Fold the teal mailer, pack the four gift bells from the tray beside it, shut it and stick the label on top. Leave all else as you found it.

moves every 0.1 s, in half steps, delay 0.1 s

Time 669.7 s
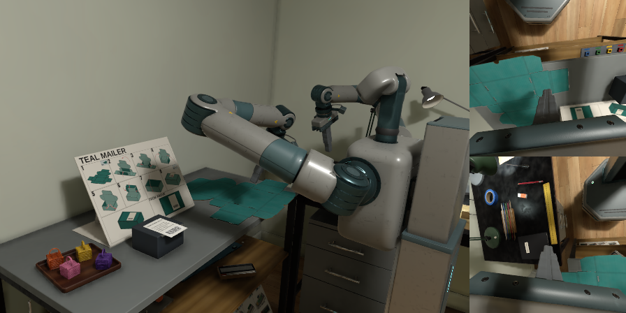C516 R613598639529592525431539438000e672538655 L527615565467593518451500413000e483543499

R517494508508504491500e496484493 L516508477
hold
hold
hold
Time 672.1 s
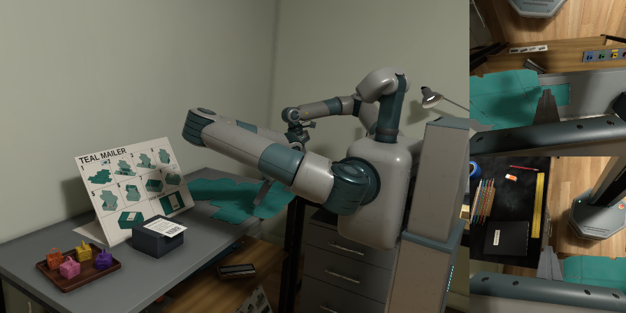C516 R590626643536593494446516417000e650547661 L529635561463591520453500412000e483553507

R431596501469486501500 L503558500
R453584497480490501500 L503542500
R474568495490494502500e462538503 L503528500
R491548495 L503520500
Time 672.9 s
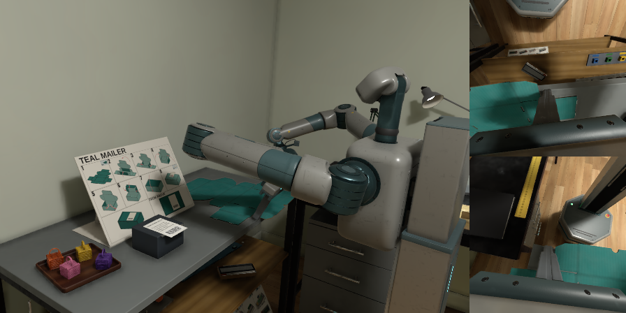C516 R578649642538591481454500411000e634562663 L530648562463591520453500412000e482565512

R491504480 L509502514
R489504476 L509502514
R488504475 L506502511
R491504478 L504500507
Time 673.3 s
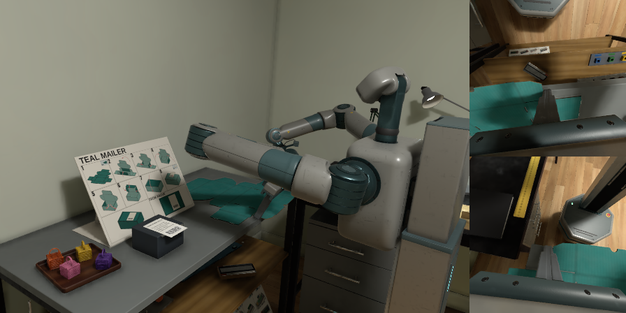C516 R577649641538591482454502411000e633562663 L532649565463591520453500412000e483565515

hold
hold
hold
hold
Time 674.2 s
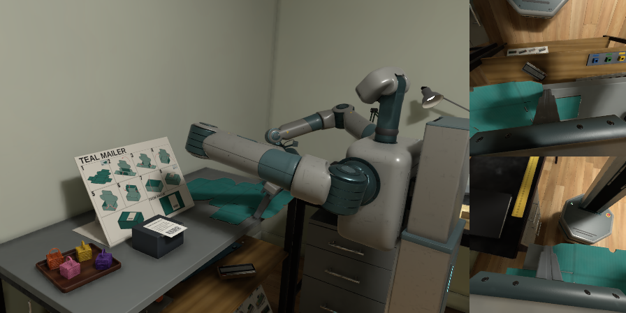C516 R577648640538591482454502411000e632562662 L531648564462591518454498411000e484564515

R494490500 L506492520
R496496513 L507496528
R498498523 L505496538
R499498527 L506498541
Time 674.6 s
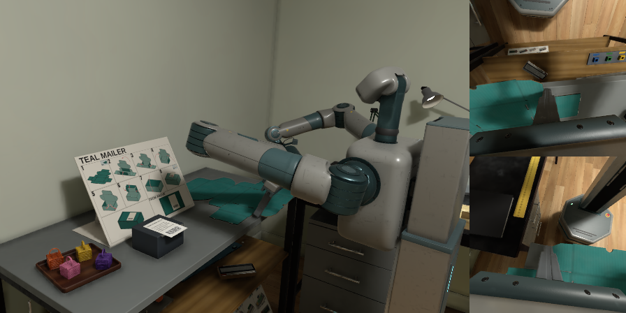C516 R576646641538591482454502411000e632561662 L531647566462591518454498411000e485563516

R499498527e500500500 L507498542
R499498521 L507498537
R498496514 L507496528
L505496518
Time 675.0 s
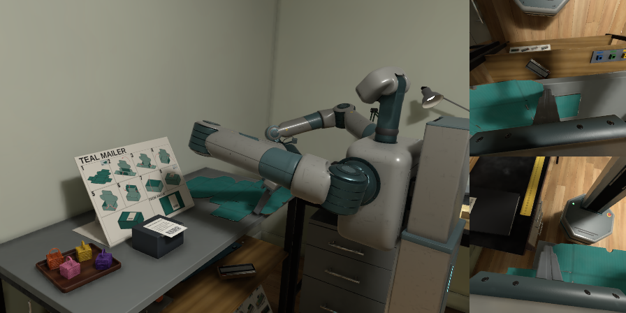C516 R576647647538591482454501411000e633561662 L531647572462591518454498411000e486564519

R497496497
hold
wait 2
R495496490 L503496503
R493492488 L502492504
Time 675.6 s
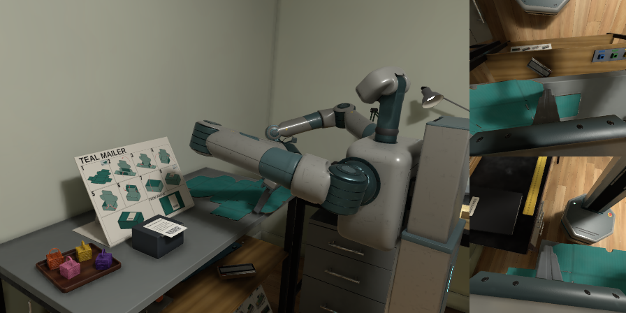C516 R577647649538591482454502411000e633561662 L531647574462591518454498411000e487564520

R491484486 L502484504e500486494
R491476483 L504476507
R491472483 L507472510
R492472485 L507474510
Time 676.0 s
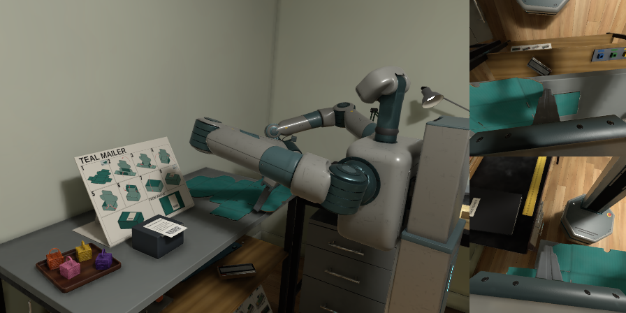C516 R576644648538591482454502411000e632560662 L531644574462591518454499411000e487561519

R501480499 L500480497
R509490514 L492490482
R513510521 L486512474
R510528518 L489530476
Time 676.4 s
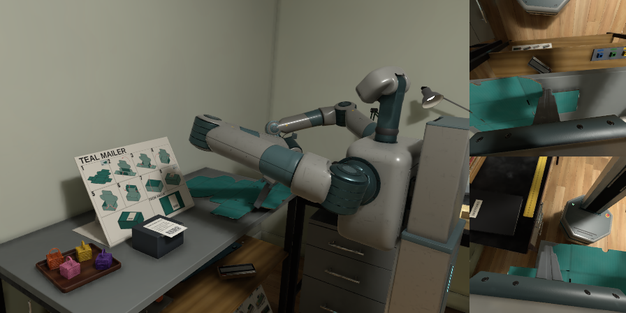C516 R576642649537591481454501411000e633559662 L531642573462591519454500411000e486559518

R507536507 L495538487
R501534499 L501534499
R494520486 L507520510
R491508478 L512508517
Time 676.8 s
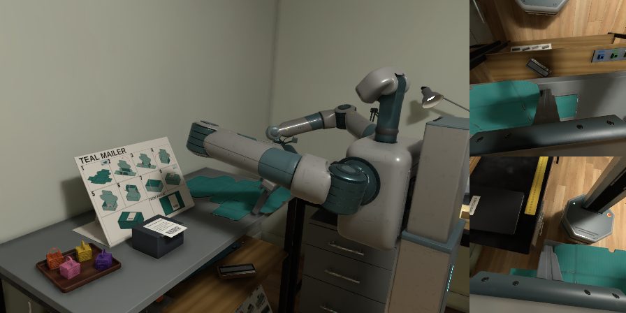C516 R577648650537591480454500411000e634562663 L530648571463591520454500411000e485564516

R492498479 L506500517
R499496483 L502498513
R501492484 L499494513
R501486482e497490497 L499488513
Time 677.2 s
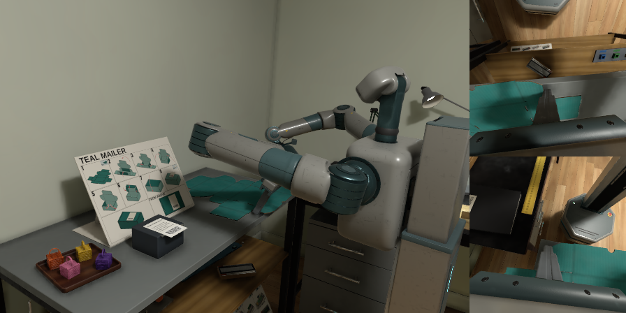C516 R577648648538591481454501411000e633563663 L530649574462591519454499411000e486565519

R497476480496500502500 L503476514504500498500
R494466478494500503500 L509466517507500496500
R491466478489500506500 L510464518512500493500
R491472478482500510500 L510470518517502491500
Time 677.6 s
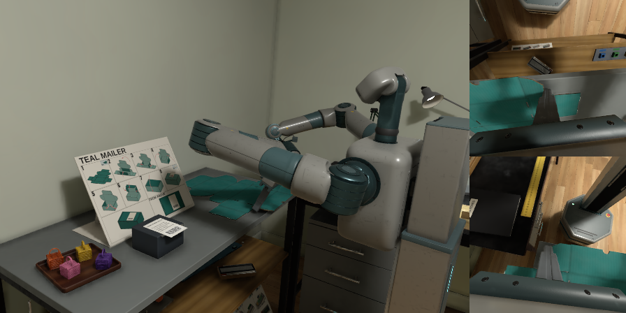C516 R577644646538591481454500411000e633561663 L530644575463591520454500411000e486563519

R489480476478500512500 L512478519522502488500
R489482476475500512500 L512480519525500488500
R488482472474498514500 L514482524526500486500
R486484471474500514500 L515486525526500486500
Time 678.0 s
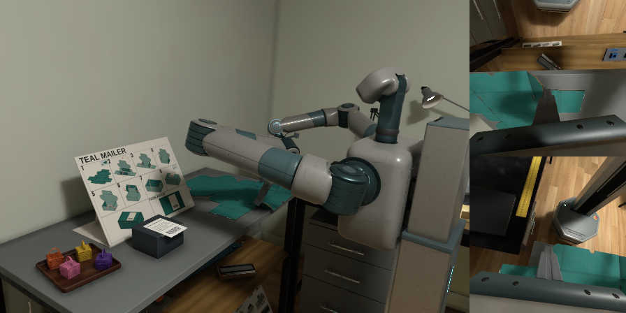C516 R575640643532590470454487412000e637561663 L532640578468590531454514412000e484562514

R486484471476500514500 L514486524524500486500
R485484472476500514500e507514504 L515486522525500488500
R481490474476500514500e500514503 L521490522525500488500
R476496472478500512500 L526496522522500488500
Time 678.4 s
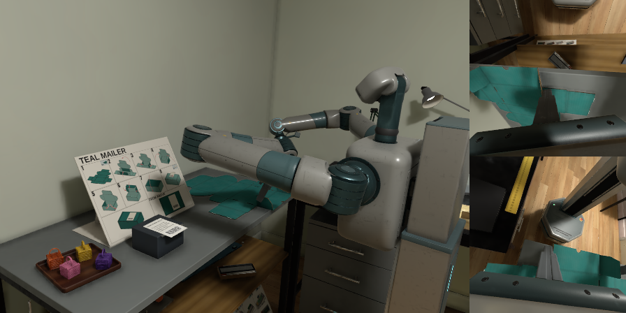C516 R573638639525587457456470415000e640564664 L534638583475586544456530415000e481566509

R472504460483500509500 L531504534517500491500
R467510447489500506500 L533510547511500494500e512524534
R470522444 L531522551
R476530450 L526530546
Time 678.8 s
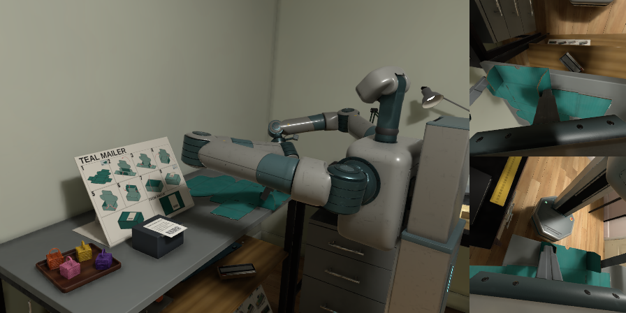C516 R568639632521583448458460419000e638567664 L539639590479583552458540419000e481571511

R482534461 L519536532
R486534474 L512534522
R494526483 L509526511
R497518492 L504518504
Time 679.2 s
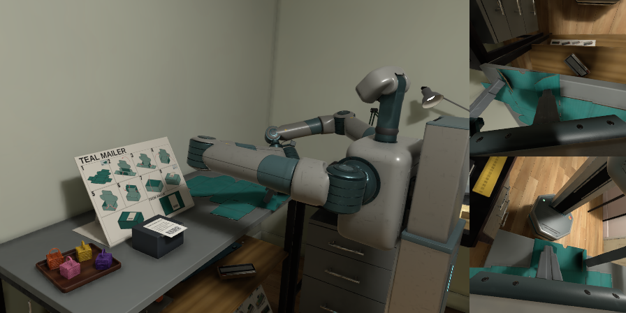C516 R564645626521583448458459419000e634570664 L542645596479583552458541419000e484575518

hold
L501504499
hold
hold
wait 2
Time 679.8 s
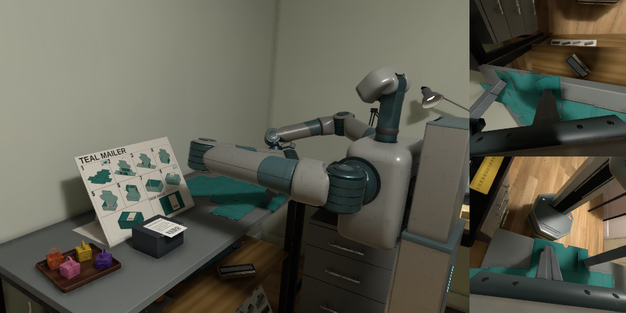C516 R564646625520583448458459419000e633571664 L543647596479583552458541419000e485577519

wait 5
R503490503 L497490494
R505476513 L493476488
R517458535503500500500e514476500 L479458467
R529448560504500498500e523468499 L466448443496500502500
R534458587516502498500 L447458423489500506500
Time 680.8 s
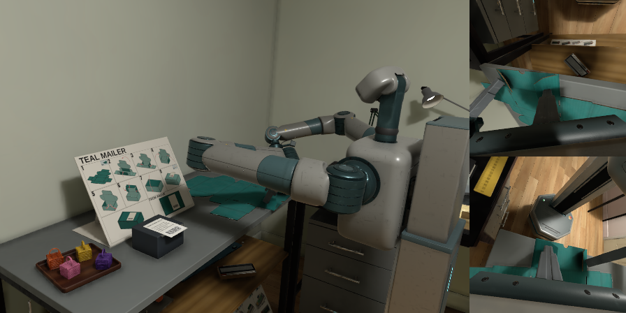C516 R565644628520583448458459419000e635569664 L541644594479583552458541419000e483575517

R530478605524502498500 L431476413480500509500
R515494618533504503500 L414494417475502509500e472456413
R500500623536504509500 L400500425473502508500e473464409
R487502625539506514500 L392500434472500507500
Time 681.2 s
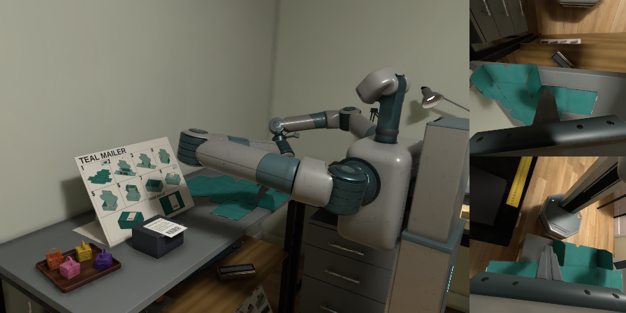C516 R570639645520588458457469415000e640565664 L530638581476586544456531416000e478567503

R481502625540504516500 L390500436472500507500
R483502626540506516500 L389500437472500507500
R483504626539506517500 L390502439475500506500
R483512621539506517500e508496500 L395512440475500506500
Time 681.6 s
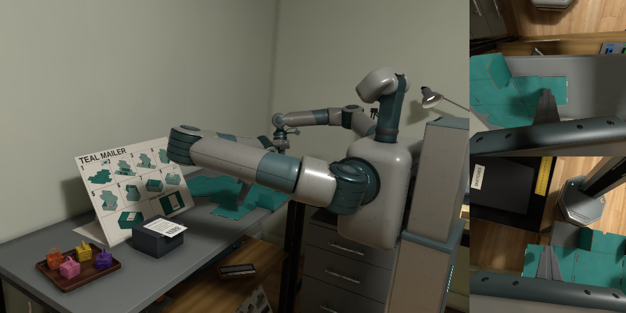C516 R567639668511597478456485412000e643562664 L511639569473592530455515412000e474562487

R484522611536504517500 L403524445478500506500
R485536574526502510500 L435536464485500505500e495512476
R491544536 L468544484492500503500
R495544506506500503500 L496542499
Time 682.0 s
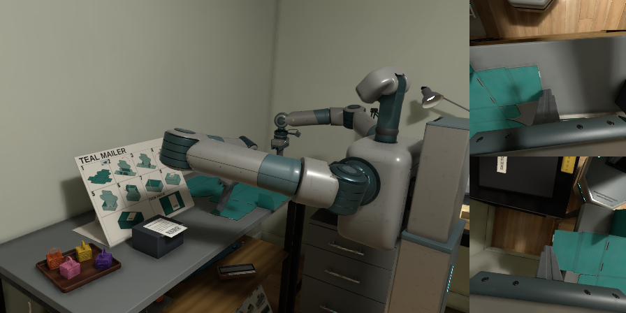C516 R564643687501600498454498411000e645563664 L494642560470594517454502411000e472563477

R497536494 L503534503
R497522492 L504522504
R495512487 L506512505
R492504485 L507506510
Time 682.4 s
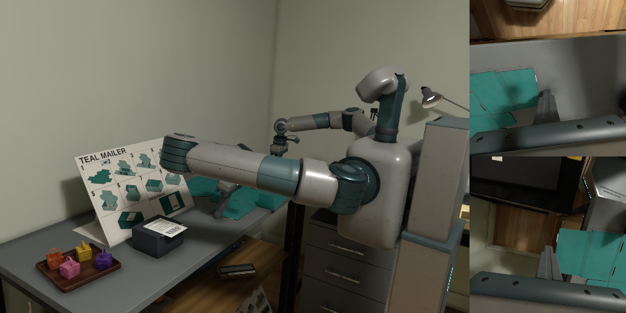C516 R563650688500600500454500411000e644566665 L494649560470594516454500411000e472566479

R491502483 L510504515
R491500483 L513504521
R492500485 L514504524
R495498487
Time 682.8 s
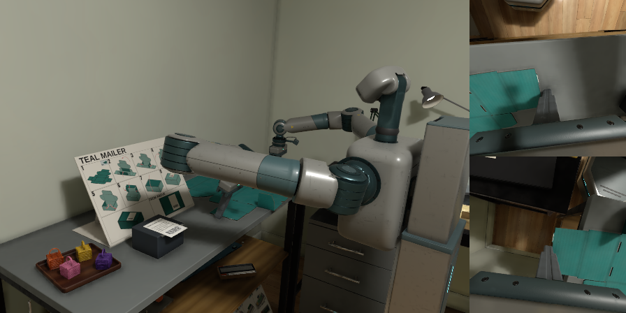C516 R562650685500600500454500411000e643566665 L494649561469594515454499411000e472566481

hold
L506504514
hold
hold
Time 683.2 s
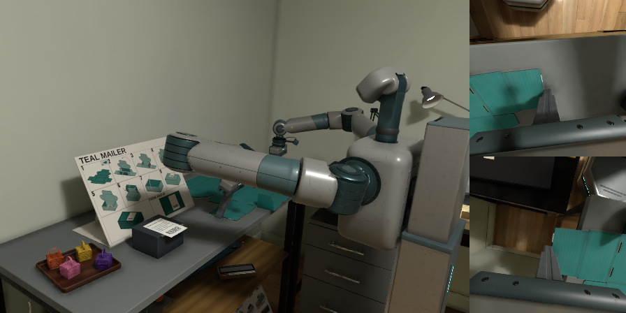C516 R562651685500600501454501411000e643566665 L495649562469594514454498411000e473566483

R495492490 L505500510
R493486488499500501500 L503492508
R492474485 L502480507
R492462482 L503466508
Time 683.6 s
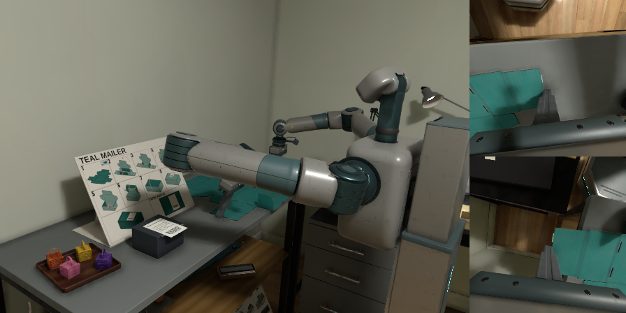C516 R562650685500600501453501411000e643565665 L495649563469594514454498411000e473566483

R492454479 L507454510
R491450478 L510450515
R489454476 L510452518504502498500
R488456475 L512454522
